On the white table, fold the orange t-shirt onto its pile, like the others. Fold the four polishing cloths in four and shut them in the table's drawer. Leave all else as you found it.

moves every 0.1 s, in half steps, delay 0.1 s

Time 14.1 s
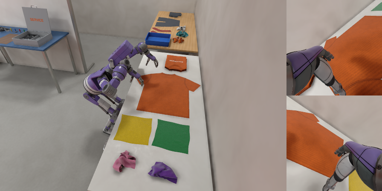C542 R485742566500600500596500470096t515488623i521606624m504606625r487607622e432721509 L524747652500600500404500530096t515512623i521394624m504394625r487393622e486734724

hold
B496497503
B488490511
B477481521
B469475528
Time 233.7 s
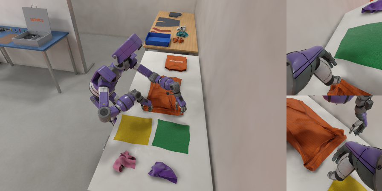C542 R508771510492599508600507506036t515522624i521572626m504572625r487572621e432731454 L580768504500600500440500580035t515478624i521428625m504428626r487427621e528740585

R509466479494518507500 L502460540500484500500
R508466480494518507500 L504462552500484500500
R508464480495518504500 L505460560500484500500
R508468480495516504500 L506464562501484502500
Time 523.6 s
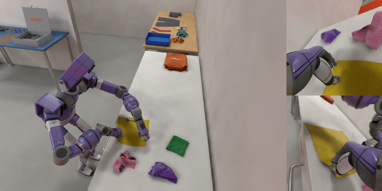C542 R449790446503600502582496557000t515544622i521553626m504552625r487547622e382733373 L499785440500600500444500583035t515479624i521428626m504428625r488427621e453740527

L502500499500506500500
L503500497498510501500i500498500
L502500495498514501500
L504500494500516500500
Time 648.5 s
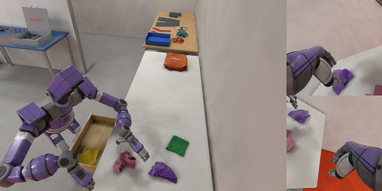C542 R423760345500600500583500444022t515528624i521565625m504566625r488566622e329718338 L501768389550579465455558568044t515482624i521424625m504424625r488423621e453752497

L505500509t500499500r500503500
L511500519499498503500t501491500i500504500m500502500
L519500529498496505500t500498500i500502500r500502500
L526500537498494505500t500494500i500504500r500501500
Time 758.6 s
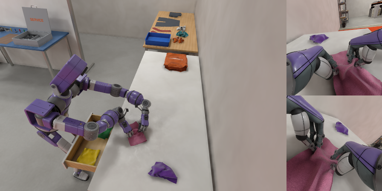C542 R474790453516599501553492416000t517545621i526556625m505555623r488553621e417725411 L494785461463591482471507596000t518457622i522443626m505445625r488451621e442734525

Ri495480491
hold
hold
Rt502525486m500492497r500499500
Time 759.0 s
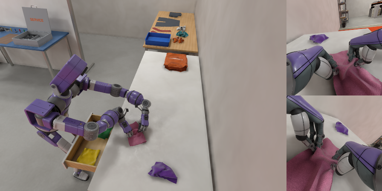C542 R474790453516599501553492416000t518546621i528556625m504555624r488552621e417725411 L494785461463591482471507596000t518457622i522443626m505445625r488451621e442734525

Ri491482492
Ri491482492
R500498500i494480491 L500498500
R500494500502500499500i500477490 L500496500
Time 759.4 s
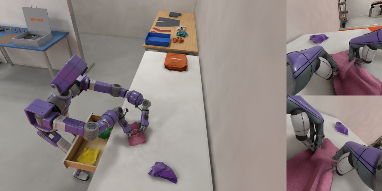C542 R474790453516599501553492416000t514546621i519559626m503555624r488551621e417725411 L494785461463591482471507596000t518457622i522443626m505445625r488451621e442734525

R500486500504500499500i501477490 L500490500501502497500
R499478498506500498500t505525487 L500486500
R499472498508500497500m502491496 L500482500500500496500
R501468497508500497500 L500478500502500495500
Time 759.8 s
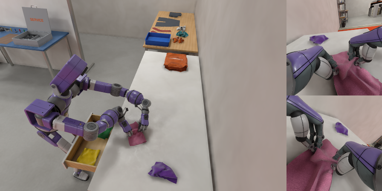C542 R474786453517598504553494415000t515547621i520559626m503554624r488551621e417723408 L494783461464592483472507596000t518457622i522443626m505445625r488451621e442733527

R501466497508498497500t504525486i500476489r500499500 L500476500502500495500
R499466498506498498500i500475489 L499474498
R499466498505500496500 L500474500501500497500
R499468498 L500474500
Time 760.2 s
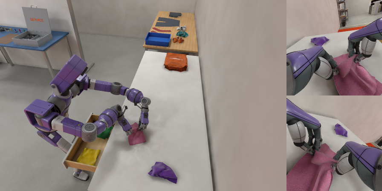C542 R474779453519598509554497416000t516547621i520559626m504555625r488550621e416719404 L494778461467593484472507596000t518457622i522443626m505445625r488451621e443731530

R499468498501500497500 L500472500
R500466500501500497500 L500470500501500497500
R500466500501500497500 L498470501
R500466500501500497500 L498472501
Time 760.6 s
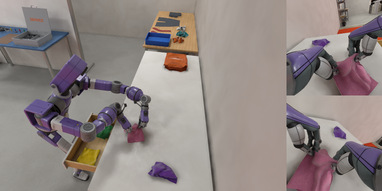C542 R474772453521597510553497415000t516547621i520559626m504555625r488550621e416715403 L494771461469594485473506596000t518457622i522443626m505445625r488451621e443728532

R499468498501500497500 L499470498
R499468498501500497500 L500468500501500497500
R499466498501500497500 L500466500
R498466501501500497500 L498468501
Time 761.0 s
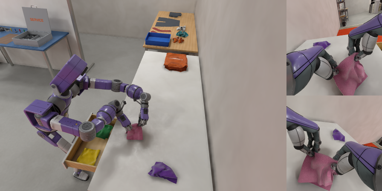C542 R474765452523597511553497415000t516547621i520559626m504555625r488550621e416712401 L494765461470594486473506596000t518457622i522443626m505445625r488451621e443725533

R498466501501500497500 L500468500e502478506
R500466500501500497500 L500466500501500497500
R499470498501500497500 L498468501
R499474498501500497500 L497470499
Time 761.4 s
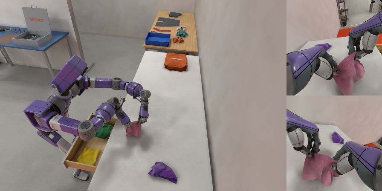C542 R474757452525596512553497415000t516547621i520559626m504555625r488550621e416708400 L494758461471595486473506596000t518457622i522443626m505445625r488451621e444721534

R500480500 L500476500
R500484500 L500482500
L500492500
hold
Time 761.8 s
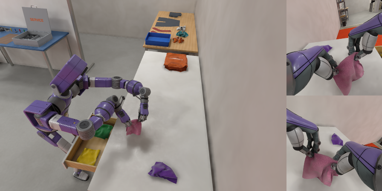C542 R474753452526596512553497415000t516547621i520559626m504555625r488550621e415707400 L493753461471595486473506596000t518457622i522443626m505445625r488451621e444719534

R500500500
hold
hold
hold
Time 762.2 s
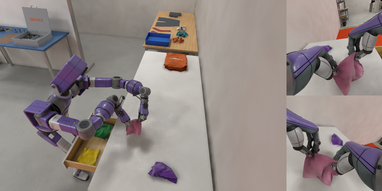C542 R474753452526596512553497415000t516547621i520559626m504555625r488550621e415707400 L493753461471595486473506596000t518457622i522443626m505445625r488451621e444719534

hold
hold
hold
hold
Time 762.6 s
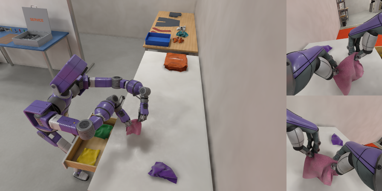C542 R474753452526596512553497415000t516547621i520559626m504555625r488550621e415706400 L493753461471595486473506596000t518457622i522443626m505445625r488451621e444719534

hold
hold
hold
hold
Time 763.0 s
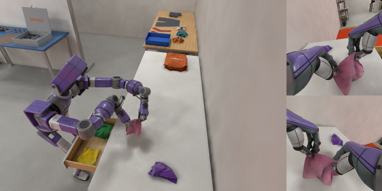C542 R474753452526596512553497415000t516547621i520559626m504555625r488550621e415707400 L493753461471595486473506596000t518457622i522443626m505445625r488451621e444719534

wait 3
R497500499502498499500 L498500501502498499500
R494500496500494500500 L494500502501494497500
R491498493500490500500 L490500502499490498500
R490498491500486500500 L485500501500486500500
R487498488500484500500 L481500501502484499500
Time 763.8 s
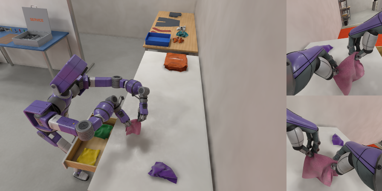C542 R473753451525596514558497418000t516547621i520559626m504555625r488550621e414706396 L492753461473595485468506594000t518457622i522443626m505445625r488451621e443720539

R484500487500482500500 L477498500501482497500
R482500485500482500500 L475498501499482498500
R482498485500482500500 L472500500500482500500
R482498485500482500500 L472500500502482499500
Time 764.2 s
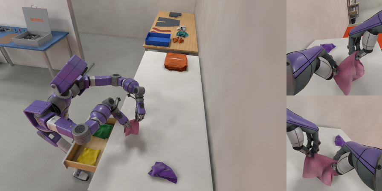C542 R469753449523596517568497426000t516547621i520559626m504555625r488550621e410706389 L487753461476596482456505589000t518457622i522443626m505445625r488451621e440720547

R482500485500480500500 L472500500501480497500
R480500486498480501500 L472500500501482497500
R480500486498482501500 L470500498502482499500
R480500486500482500500 L470500498500482500500e488490526
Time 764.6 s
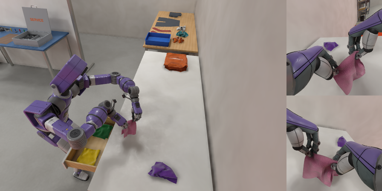C542 R465753446520596519577496437000t516547621i520559626m504555625r488550621e406706382 L481753461480596481444505583000t518457622i522443626m505445625r488451621e438720553

R480500486500482500500 L470500498499482498500e488488526
R478500487500480500500 L468500499499482498500
R476500487499480498500 L466500500499480498500
R476500487499482498500 L465500498500480500500
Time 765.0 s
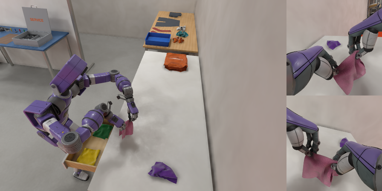C542 R460753443518596522586496449000t516547621i520559626m504555625r488550621e400706375 L474753461484596478433506574000t518457622i522443626m505445625r488451621e436718558

R476502487499482498500 L464502496500482500500
R476502487499480498500 L463502497499482498500
R474502488499480498500 L460502496499482498500
R474502488499482498500 L460502496499482498500
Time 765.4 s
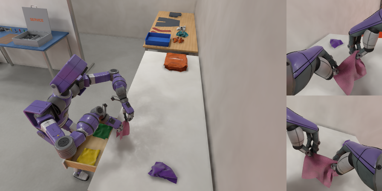C542 R455753440516596523592494461000t516547621i520559626m504555625r488550621e393706368 L467753460489596476423507564000t518457622i522443626m505446625r488451621e434718560

R474502488499482498500 L460504496500482500500
R472502489499480498500 L457504494500480500500
R472502489499482498500 L457502492499480498500
R474502488500484500500 L459502494497484499500
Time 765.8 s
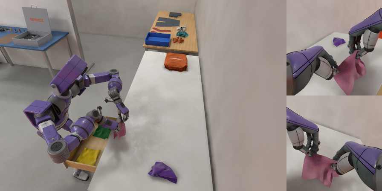C542 R449754438515596525596492474000t516547621i520559626m504555625r488550621e386707363 L458754459494596474415508552000t518457622i522443626m505446625r488451621e435720559

R478502491500486500500 L464502496497486499500e505502490
R483502494500488500500 L473500497500490500500e507498489
R488502496500492500500 L482500496500492500500e507498489
R495500498500496500500 L490502497
